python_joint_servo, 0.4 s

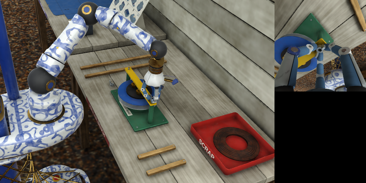R joints -31 47 -71 97 47 71 109, 513 -126 163, 0 0 -100, -94 -34 0, 16, tips 0 -18 146, 13 9 146, -13 7 146. Torso joints 494. Base. Camera -40 -1127 1063, 34 72 -61, 92 -39 6
arm.servo_j([-0.539, 0.819, -1.235, 1.697, 0.819, 1.244, 1.898])
arm.gripper.move(0.016)
arm.move_thumb(0.000, -0.018, 0.146)
arm.move_index(0.013, 0.009, 0.146)
arm.move_middle(-0.013, 0.007, 0.146)
torso.move(0.494)
base.move(0.000, 0.000, 0.000)

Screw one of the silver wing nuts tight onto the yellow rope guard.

arm.servo_j([-0.529, 0.804, -1.247, 1.705, 0.806, 1.249, 1.889])
arm.gripper.move(0.035)
arm.move_thumb(0.000, -0.028, 0.146)
arm.move_index(0.025, 0.013, 0.146)
arm.move_middle(-0.024, 0.013, 0.145)
